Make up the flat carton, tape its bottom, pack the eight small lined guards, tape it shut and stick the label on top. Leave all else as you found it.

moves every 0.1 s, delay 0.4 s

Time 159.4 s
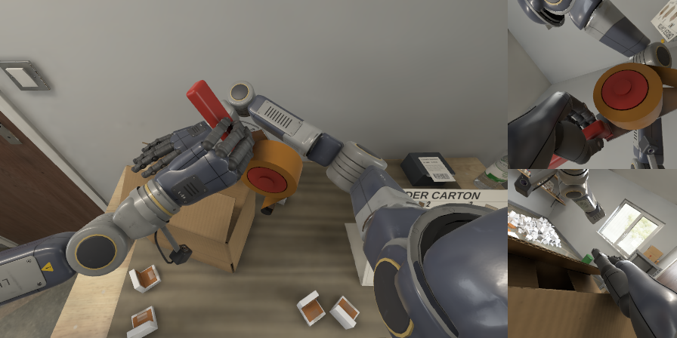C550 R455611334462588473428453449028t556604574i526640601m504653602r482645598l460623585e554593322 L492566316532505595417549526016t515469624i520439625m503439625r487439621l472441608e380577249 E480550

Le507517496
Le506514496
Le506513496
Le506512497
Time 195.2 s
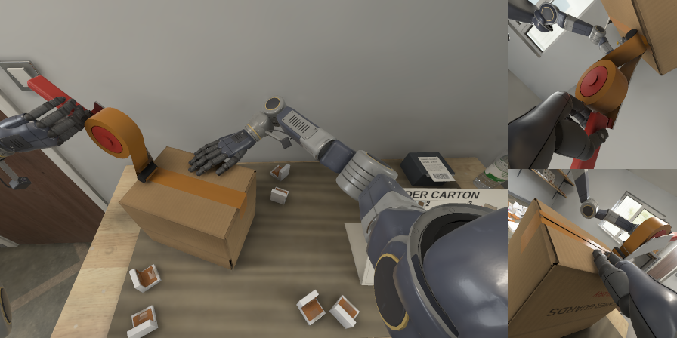C550 R478632352463590477425456450029t554604574i527643597m504653602r482645597l460623585e560596320 L400578351540495591410515541010t529462622i519431626m505442623r488444621l473442608e393600255 E480550

L499501501
Rt502499500i501492508 L495501503500500501500
Rt500500501i501491509 L494501503499500498500
Rt503499500 L496503502497499494500
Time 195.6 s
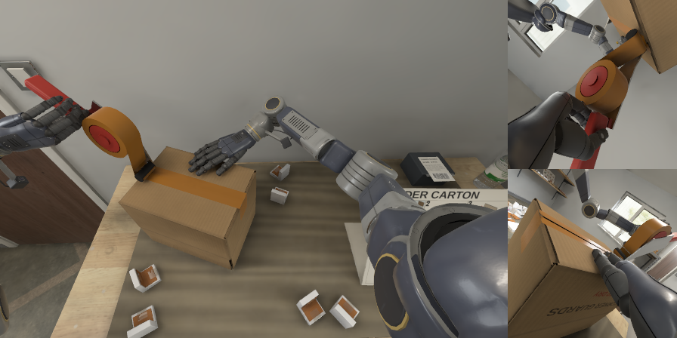C550 R478632352463590477425456450029t555604574i527644597m504653602r482645597l460623585e560596320 L399578352540495591410515540010t529462622i519431626m505442623r488444621l473442608e393599256 E480550

Rt501499500i500492508 L498504500495498491500
L498504500494498489500
L498504500494499488500
L499504500494499487500
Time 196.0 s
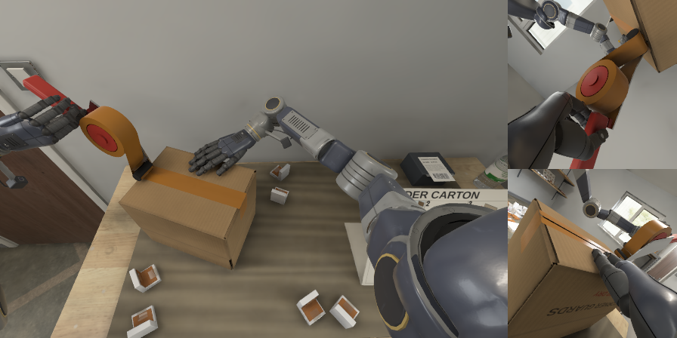C550 R478632352463590476425456450029t555604574i527643597m504653602r482645597l460623585e560596320 L396578353540495592410519540010t529462622i519431626m505442623r488444621l473442608e393597257 E480550

L499504500494499487500i500531487e504508495
Rm500489511 L499504500494499488500
L498505500493498488500
Rt500500501 L498504500494498487500
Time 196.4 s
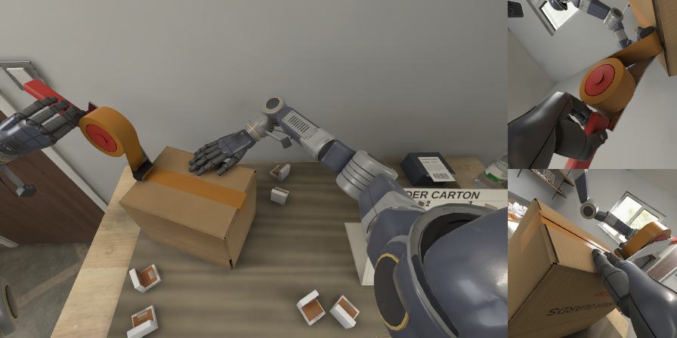C550 R478632352463590476425456450030t555604574i527643597m505653602r482645597l460623585e560596320 L395580353537497593414536536012t527463622i520432626m505441624r488444621l473442608e395601256 E480550

L498504499494499487500t490463479m500515492r500498500
Rt499500501 L498504500494499487500
L498504500493498488500t492462479r500502499
L499504500493498488500i502528488r500506498
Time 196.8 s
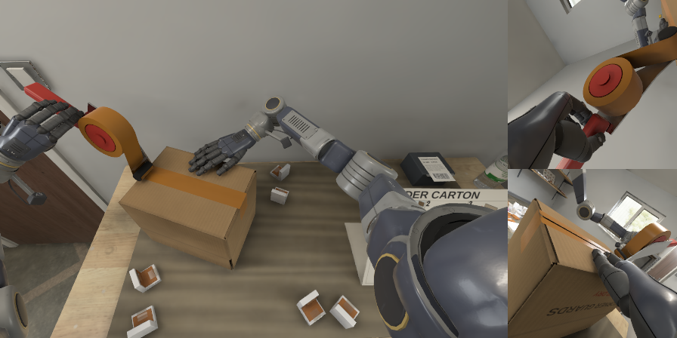C550 R478632352463590476425456450030t555604574i527643597m504653602r482645597l460623585e560596320 L394583353535500594424559528014t521464623i518433626m505438624r488443622l473442608e397605254 E480550

Rt498500501 L498503500494499488500
Rt497500501 L499502500496499490500
Rt497501501 L499501500498499494500i502525489m500516492r501507498l497499501
Rt497501501i501492508 L500500499499500498500
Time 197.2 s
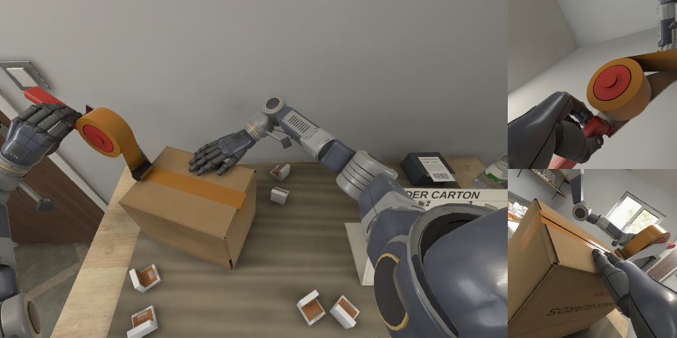C550 R478632352463590476425456450030t555604574i527643597m504653602r482645597l460623585e560596320 L393585353533503594437575520015t516466624i518435625m505438624r487440622l473442608e400609252 E480550

Rt495501501
Rt498500500m501489511 L501500500i504524490m502516492r501506498l502499500
hold
hold
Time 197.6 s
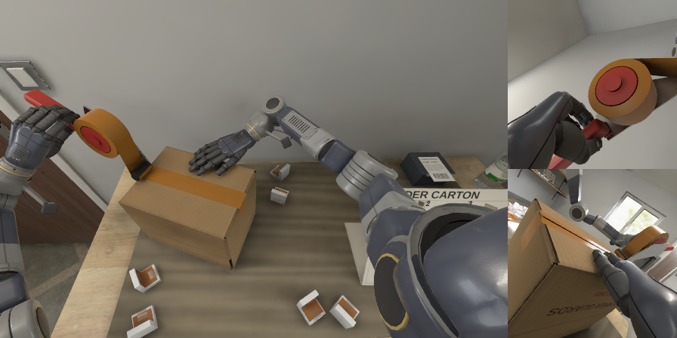C550 R478632352463590477425456450029t554604575i526643597m504653602r482645597l460623585e560596320 L392586354532504595446583515015t512468624i516438624m504439623r487440622l471441609e402613250 E480550

hold
Rt499500500 L500500500499500499500l500501499
L498500501498499497500
Rt500501500 L495501501497499495500
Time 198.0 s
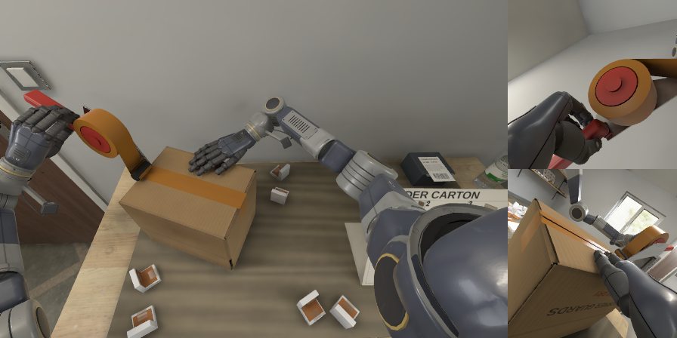C550 R478632352463590477425456450029t551605574i527643597m504653602r482645597l460623585e560596320 L392586354532505594446583514015t512469624i516438624m505439623r486440622l472440609e402613250 E480550

Rt501500500 L494501501496499493500
L494502502496499493500i503522491r501507497l498500500
L494502502497499495500
L494501502t506454477i503516493m500513493r502510496l498503500
L494500502500500499500t509453477i503512495m500511494r502509496
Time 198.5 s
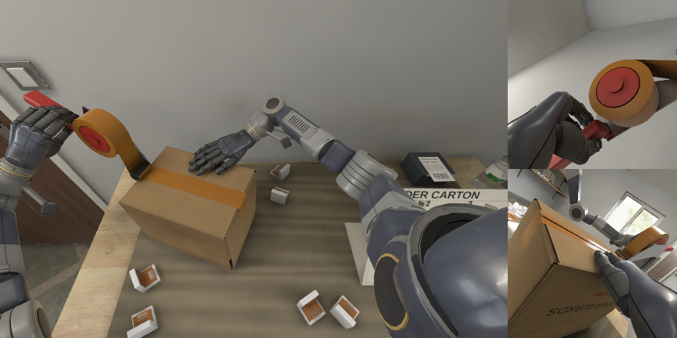C550 R478632352463590477425456450028t551605574i527643597m504653602r482645597l460623585e560596320 L391587354532506595450586511015t512469624i517438624m505439623r486440622l472440609e403613250 E480550

L494500502t510453477i502511495l498505499
Rr500497504 L496500501t510453477i500509496l497504500
L499499500499500499500t510452477i500508497r500508497l497503500
hold
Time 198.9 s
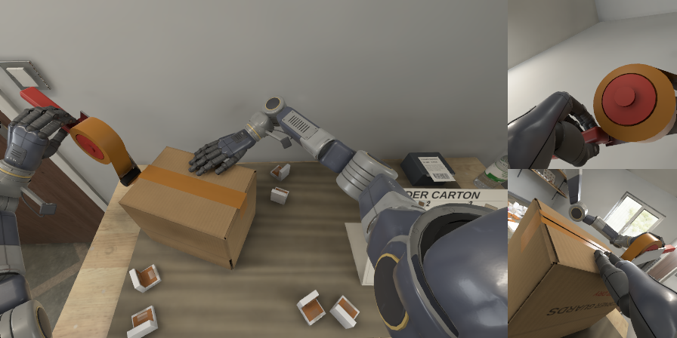C550 R478632352463590477425456450028t551605574i527644597m504654602r482645597l460623585e560596320 L388588355531508595456590507015t505473624i518445623m505442622r487439622l471437609e403613250 E480550

Rr500496504 Lt510452476r500507497l497501500
hold
L500502500499499497500t511453476m499512494
Rr500497503 L500506501499498494500e502503497
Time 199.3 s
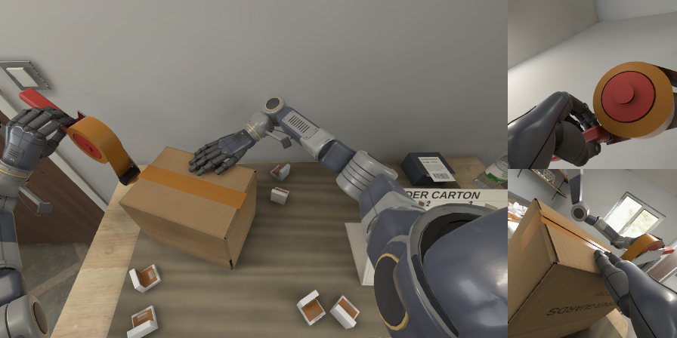C550 R478632352463590477425456450028t551605574i527644597m505654602r482645597l460623585e560596320 L386588356531507595456590507015t508473624i521444623m506442622r488439621l471438610e402611251 E480550

Ri500491508 L500509501499497493500t512453476e504505497
Rt500500501 L499510501499496493500e507507498
L500510501498496492500e508509499
Ri500490509 L500509501498497492500
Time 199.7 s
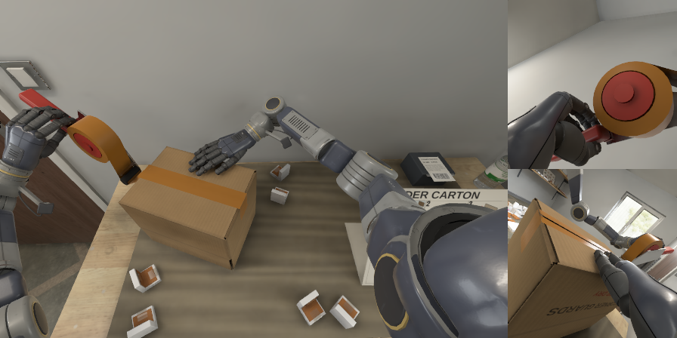C550 R478632352463590477425456450028t551605574i527644597m505654602r482645597l460623585e560596320 L386589356531508595458590506015t509473624i522443624m506441622r487439621l471438610e402612251 E480550

Rt500499500m500488511 L501508501498497492500t512453476i498510496r501506498l499502499
L503504500498498491500
Ri500491509 L505501498498499490500
L507500498498500490500t513453476i499511496l500503500
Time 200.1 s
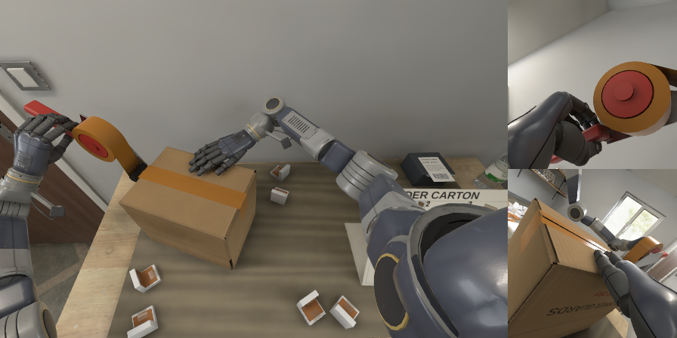C550 R478632352463590477425456450028t551605574i527643596m504654602r482645597l460623585e560596320 L385594356527506596467594503015t510472624i522442624m505441622r487439621l470438610e405615249 E480550

Rt503499500 L507501498497500489500
Rt502500500i500491510 L507502498497501489500t517452475i500509496l500506499
Rt503499500 L507503499497501489500i500507497
Rt501500500 L507503499496501489500t520451475i499506498r500508497
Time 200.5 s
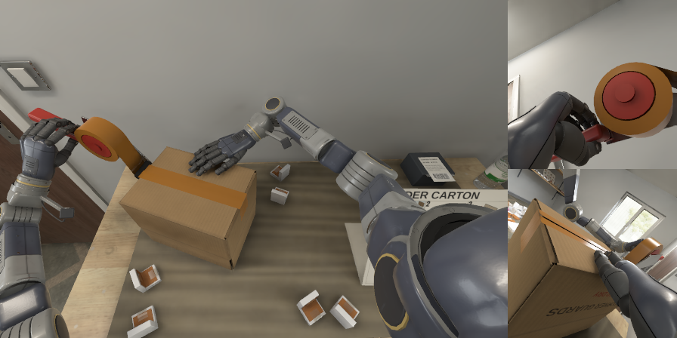C550 R478632352463590476425456450028t551605574i527643597m504653602r482645597l460623585e560596320 L386596356524506597478598500016t509473624i521443624m505441622r488438621l470437609e409619247 E480550

Rt499500501i499492509 L507502499497501490500t522451474i499504498l499510498
Rt500500501m499488511r499497503 Lt523450474
Rt499500501i498493508r498497503 Lt524450474r500508497
Rt498500500i498490510
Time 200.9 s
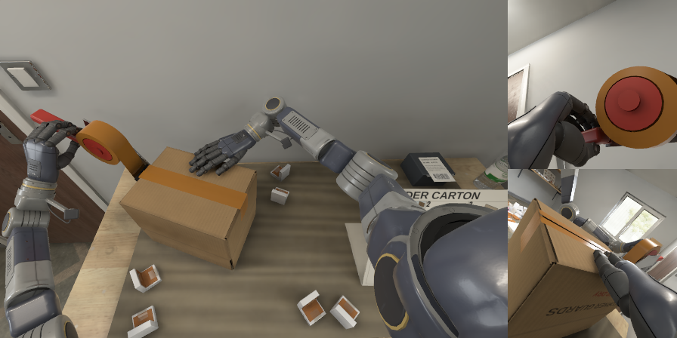C550 R478632352463590476426456450029t552605574i527643597m505653602r483645597l460623585e560596319 L387597356525505597491600497015t506474624i522446623m505441622r488436622l471433610e413622245 E480550

Ri498489511m499489511 Li500503499l498511498
Ri498488511m499489511r498497504 L507502500t524450473
Rt501500500i498490509m498489511 L507506500
Rt503499500i498491508r499498503 L508509500499501497500
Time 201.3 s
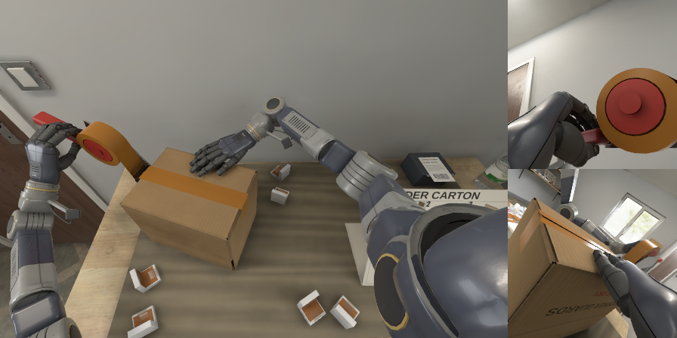C550 R478632352463590476426456449028t553605574i527643597m505653602r483644598l460623585e560596320 L387598356525505597497600495015t505474624i521446623m505441622r487436621l471432610e414623244 E480550

Rt501500500i498493507r499498502 L507509500
Ri498493507m498490511r499497504 L507509501499501497500t524449473
Rr499496504 L507510501
Rm498489511r499497503 L507510500498501498500r500507498l499510498
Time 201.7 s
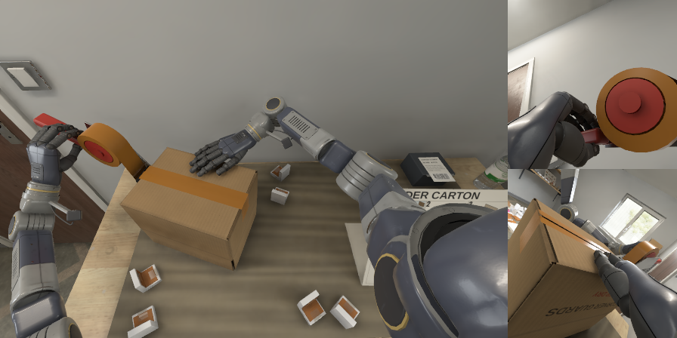C550 R478632352463590476426456449028t552605574i527643598m505653603r482644598l460623585e560596320 L387600356525505597496600496016t505474624i521445623m505441622r487436621l471432610e414623245 E480550

Rt499500501r499496504 L507510500
Rm498487512r499498502 L507508500499501497500i499503499
Ri498493507m498488511 Ll499510498
Rm498490509 Lt524449472l499511498
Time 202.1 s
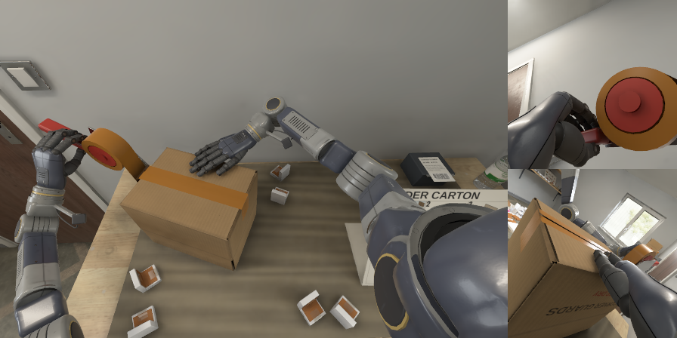C550 R478632352463590476426456449029t552605574i527643597m505653602r482645598l460623585e560596320 L386604356525505597495600496016t506474624i521445623m505441622r487436621l471433610e414622245 E480550

Rm498490510 Li500503499m499513493
Rm498490510
L506499500500502500500m500513493
L505497499502503506500l499510498
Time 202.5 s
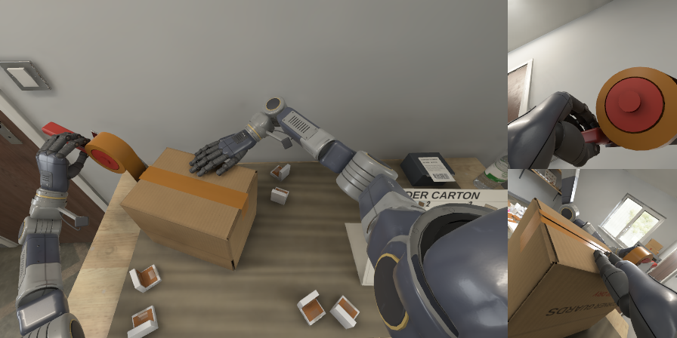C550 R478632352463590476426456449028t552605574i527643597m504653602r482645598l460623585e560596320 L387607356525505597494600496016t506474624i520445623m505441622r487436621l471433610e414622246 E480550

L505496499504504510500r500507498
L505495499504505512500
L504495499504505512500
Rr500497503 L503495498505505512500t520451472i500507497l499506499
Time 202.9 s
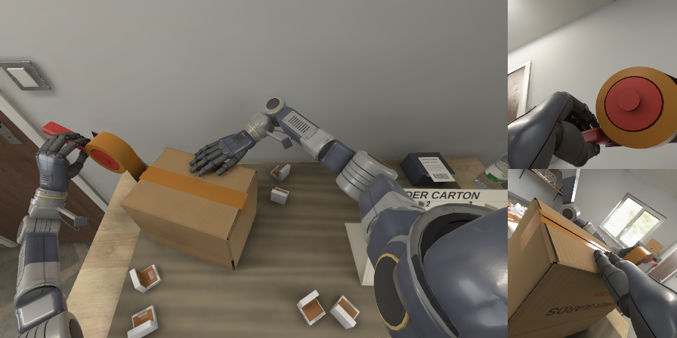C550 R478632352463590476426456449028t551605574i527643597m504653602r482645597l460623585e560596320 L387606356526505597490599498016t507473624i521445623m504440622r487436621l471434610e413622247 E480550

L503494498505504513500
L504494498505504514500t517452473i499510497l499503499
L505493498505504514500
Rt499500500m499489510 L507491498504502514500i499513496m500515493
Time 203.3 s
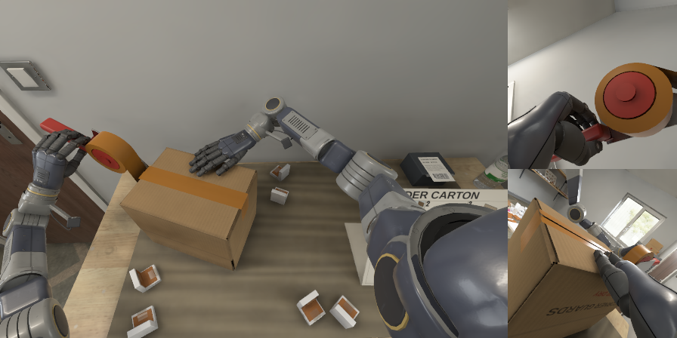C550 R478632352463590476426456449028t551605574i527644596m504654602r482645597l460623585e560596320 L387604355530503595469595507016t512472624i521441624m504440622r487438621l471438609e408616251 E480550

Rt500500499i499493508 L509490497504501514500t514455474i499515494
Rt500500499 L509489496505501514500
Rt500500501m499489511r501497503 L504488498505501514500i498517493m503515492l502499501
Rt501500501m499488512 L497486500505501514500t510456475i498518493
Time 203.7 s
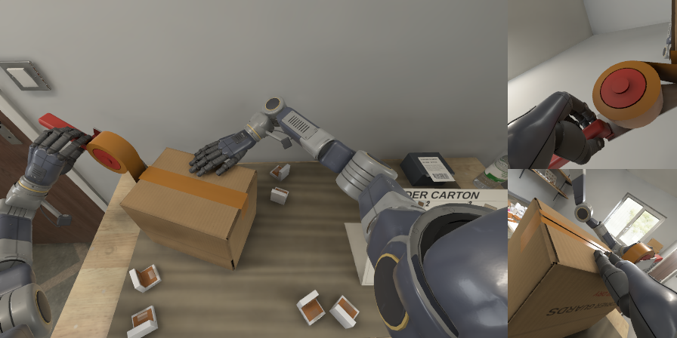C550 R478632352463590476426456449028t551605574i526644596m504654602r482645597l460623585e560596320 L389602354535503594448584517015t517469624i521438625m504439623r487439621l471441608e402609255 E480550

Rt500500501i499493507 L493483502505501514500
Rm499489511r500496504 L491481503504500515500t504460478i498521492m500517491r501502500l501501500
Rt500499501 L492474503503500511500e486479504
Ri499492508r500496505 L494461501t501460478i499523491r501502500
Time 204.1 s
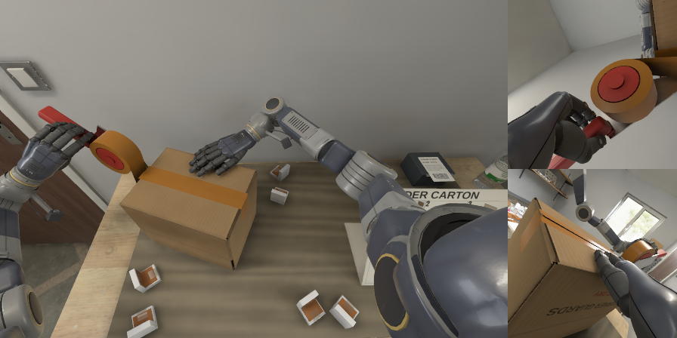C550 R478632352463590476426456449028t551605574i527644596m504653601r482645597l460623585e559596320 L391597354535504594430568523014t522467624i522436626m504440623r487441620l471440609e400608255 E480550

Rt499500501r500497504 L497452500500500498500
Rt498500501r501496505 L500449499499500496500
Rr500497504 L501448499t501460478i499522492m502515491r500503499
Rt500499500 L501448500499500497500e492484503
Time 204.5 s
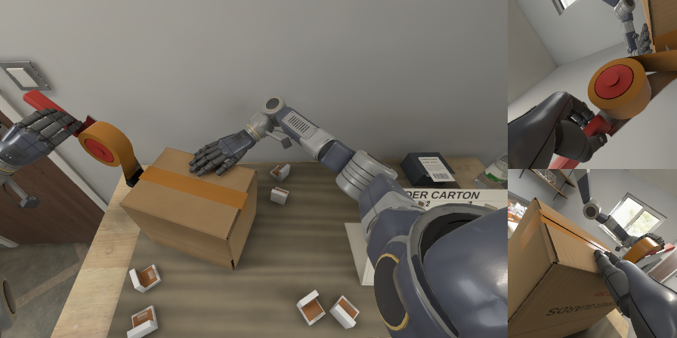C550 R478632352463590476426456449028t551605574i527644596m504653602r482645597l460623585e560596320 L388590355535505594419552527013t523466624i520436626m503440623r488443620l473441609e394599257 E480550

Rt499500500 L501460500499500497500
Rm498489511r501496504 L501481499t500460478
Rt499501500r501495505
Rr501496504
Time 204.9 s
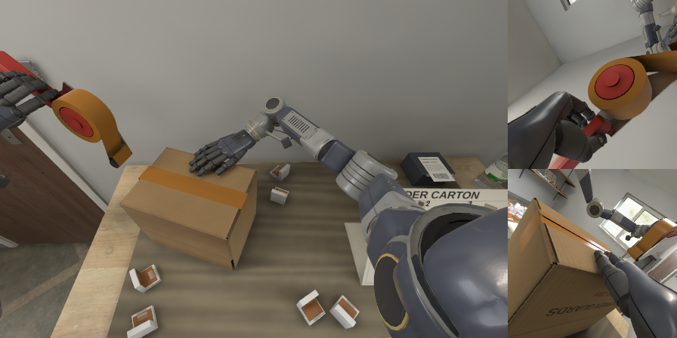C550 R478632352463590476426456449028t550605575i527643597m504653602r482645598l460623585e560596320 L387565355535505594420554527014t523467624i521436626m501441622r488443620l473441609e391594258 E480550

Rr500497503 Lt499460478m504515491
R500502500t500499500
R500486503t501499500 Lt498459478m504516491
R500471505t505499500e501480510
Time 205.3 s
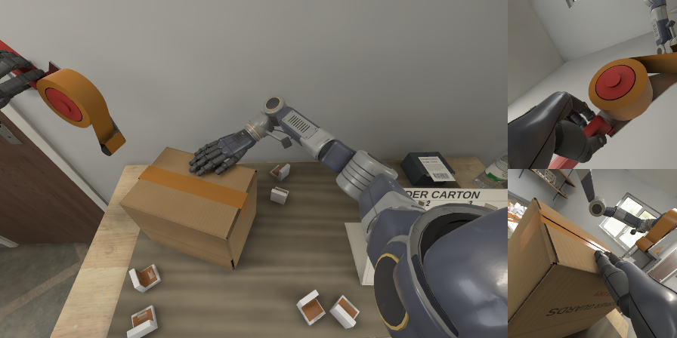C550 R478632352463590476426456449028t550606574i527643597m504653602r483645598l460623585e560596320 L387557355535505594421555527014t522467624i521436626m501441622r488444620l473441609e389590258 E480550

R500462504t506499500i499499501m499493507r500501499e501477511 L501498499t498458478i498519493r501505498
R501459503501500498500i501506495m501506495r500503497e498478510 Lt499457477i498516494m497516492
R501458503i501507493m501510490e496478510
R501468502t502499500m501509490
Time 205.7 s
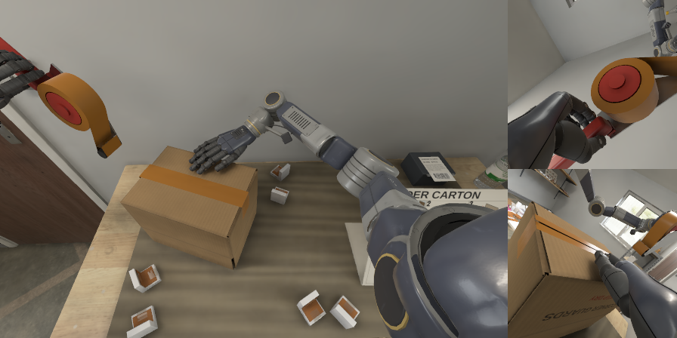C550 R478628353466591477425459449021t550605574i526637603m503645610r483642600l460623585e560595320 L387558355535505594421555527015t520469624i522438625m507440622r488441621l473441609e390590258 E480550

R501485501i500500499
Rt499500500i500499500
Ri500499500 Li499514494l502501499
Ri500504495
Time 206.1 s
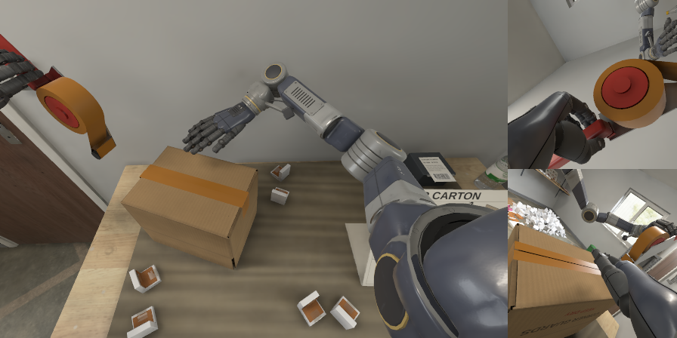C551 R478611355468592478424461448027t556604574i527642599m504650606r482645598l460623585e561586324 L388558354535505594421555527015t517470625i521440625m506440622r488440621l472440609e390591257 E480550

R501500498
hold
R502500497
Ri501503496
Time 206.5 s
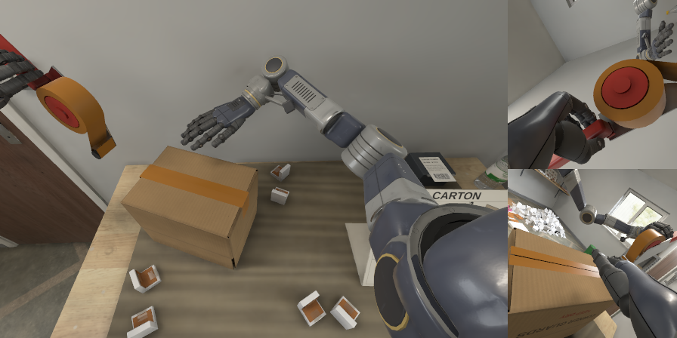C551 R478609355468592478424461448026t555604574i526638604m504653602r482645598l460623585e561584324 L388558354535505594421556527015t517470625i521439625m506440622r488440621l473440609e390591257 E480550

hold
Ri500499500
Ri500503496
R502497498 L504498497i499514495r501508497
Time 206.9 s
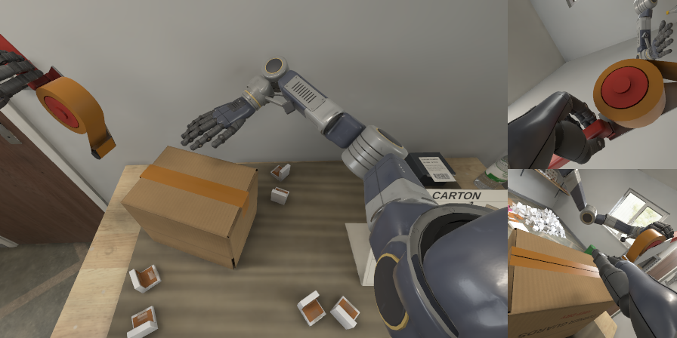C551 R478609355468592478424461448028t555604574i526641601m504653602r482645598l460623585e561584324 L388558354535505594421555527015t517470625i521439625m506440622r488440621l474440609e390591257 E480550

R510480497500507501500 L521498492500499500500
R519462496501514502500 L539498486
R524454494501516503500e536495489 L550497482
R524454494500516503500i500499500e533492489 L551496481501500500500
R523457494500517503500i501503496e531492488 L548498482501500501500
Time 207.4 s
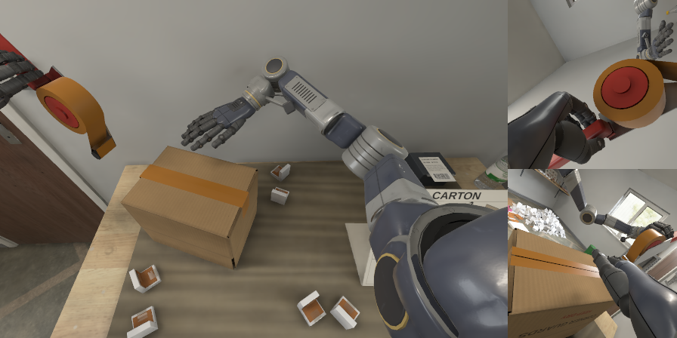C551 R479609355468592478424461448028t555604574i526640601m504653602r482645598l460623585e561584324 L388558354535505594421555527015t517470625i521439625m506440622r488440621l474440609e390591257 E480550

R521461495500517503500e529493486 L546499483e512521486
R521467495500516503500e527495485 L546498483500500500500
R522475495501516503500 L547498482
R522482494501517503500 L548498482501500500500
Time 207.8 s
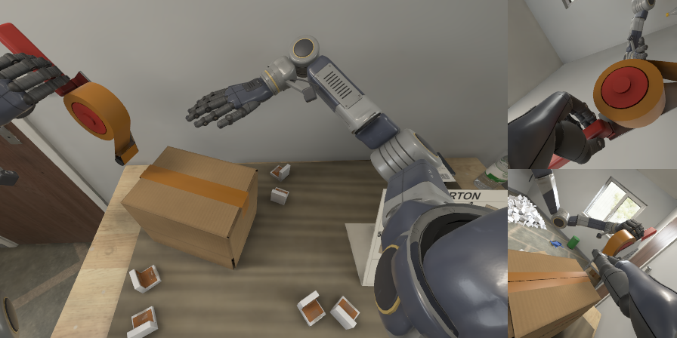C550 R487591354461591487415459467027t555604574i526640601m504653602r482645598l460623585e576583320 L406557348534505594420554526015t517470625i521439625m506440622r488440621l474440609e395606250 E480550

R520488494500517503500i500499500 L548498482501499500500
R520493495500516503500i500503496 L548498482
R520496495501516502500e521504476 L547498483500500500500t500456477r500508496l501500500e510509494
R519498495501517502500e521503474 L546498483500500501500e508506495
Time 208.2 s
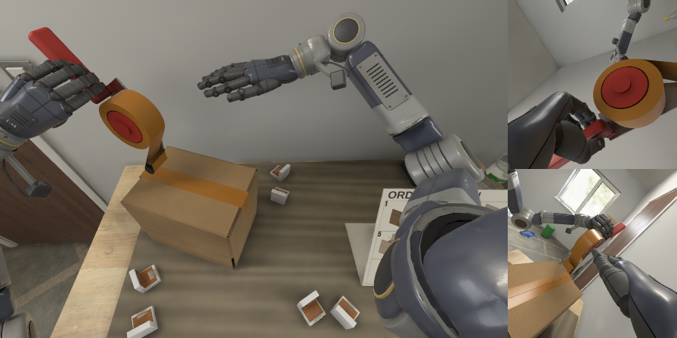C551 R496576352456590499411456489028t555604574i527641600m504653602r483645598l460623585e589580312 L427557341533505594419553525015t517470625i521439625m506440622r488440621l474440609e401614244 E480550

R519499495500517502500e519505473 L546498482e509506497
R519499494500517502500i500499500e516506473 L547498482e510506499
R519500494501517502500i500503497e515505473 L546499482500500500500r501508497l499500500e509505501
R519500494501517503500e513505472 L546499483
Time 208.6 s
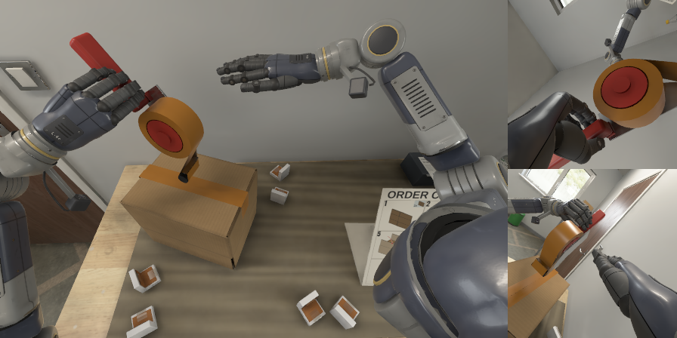C550 R505573351453588511413452511028t555604574i526640601m504653602r483645598l460623585e599583302 L448557334532505595418552525015t517470625i521439625m506440622r488440621l474440609e407620241 E480550

R520500494501516503500e511505472 L546498483501500500500
R521500495500516502500i500500499e511502473 L546497482501500500500
R521499495500517502500i500500499e510501473 L543498482500499500500
R520499494501517502500i500500499e508502473 L526498488
